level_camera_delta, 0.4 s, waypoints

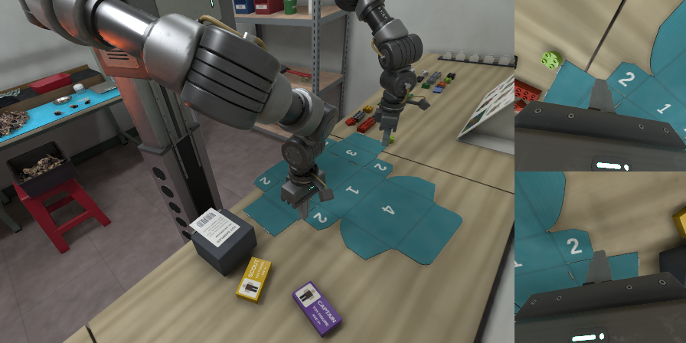R 55 543 483, -2 100 -1, -76 -2 -65, 0. L 362 534 758, 1 100 1, -44 1 -90, 0. Base. Camera 596, -8 62 78, 99 12 0

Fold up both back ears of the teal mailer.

R500507500500500500500 L508516491501546500501 B500500500
